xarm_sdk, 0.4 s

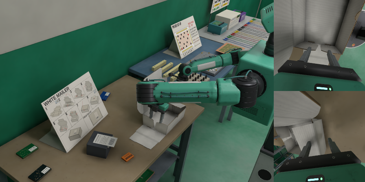R 544 -142 91, -1 39 -92, 3 -92 -39, 60. L 524 119 88, 2 0 -100, -100 -3 -2, 58. Base. Camera -146 1413 1152, 46 -72 -52, -81 -58 9
right.set_servo_cartesian([543.8, -141.7, 90.7, -157.1, -0.1, 1.6])
right.set_gripper_position(467)
left.set_servo_cartesian([523.7, 118.7, 88.2, -178.7, -0.3, -88.5])
left.set_gripper_position(448)
base.move(0.0, 0.0, 0.0)

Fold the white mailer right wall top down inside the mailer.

right.set_servo_cartesian([545.0, -122.2, 92.1, -161.4, 0.0, 1.5])
right.set_gripper_position(173)
left.set_servo_cartesian([523.3, 120.6, 75.7, -179.8, -0.2, -88.3])
left.set_gripper_position(460)
base.move(0.0, -0.1, 0.0)
